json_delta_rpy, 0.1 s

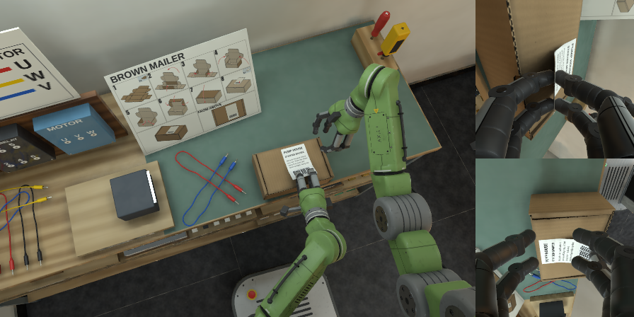R 549 -181 145, -10 32 -94, -100 -3 9, 40, tips 18 -28 146, 18 28 147, -18 28 146, -18 -28 146. L 467 -97 102, 83 -16 -53, 54 1 84, 0, tips 18 5 147, 18 -7 146, -18 -6 146, -18 6 146. Base. Camera 259 161 1092, 30 -8 -95, -26 -97 0

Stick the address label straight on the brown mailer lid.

{"right": {"position": {"x": -0.2, "y": 11.6, "z": -2.3}, "rotation": {"roll": 0.3, "pitch": 0.2, "yaw": 0.5}, "grip": 0.14, "thumb": {"thumb_x": 0.0, "thumb_y": 2.6, "thumb_z": 0.0}, "index": {"index_x": 0.0, "index_y": -2.5, "index_z": 0.0}, "middle": {"middle_x": 0.0, "middle_y": -2.5, "middle_z": 0.0}, "ring": {"ring_x": 0.0, "ring_y": 2.5, "ring_z": 0.0}}}
